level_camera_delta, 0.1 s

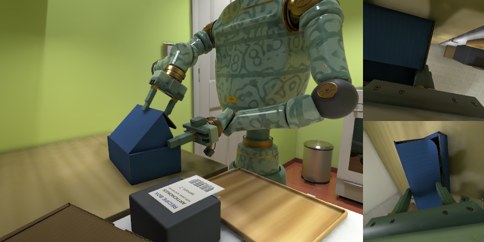R -86 116 696, -46 84 -29, 72 54 44, 62. L -30 185 596, -84 15 -53, 53 -1 -85, 0. Base. Camera 279, -1 20 98, 100 3 0

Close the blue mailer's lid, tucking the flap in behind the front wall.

R490512495501500498500 L501504499501500498501 B500500500
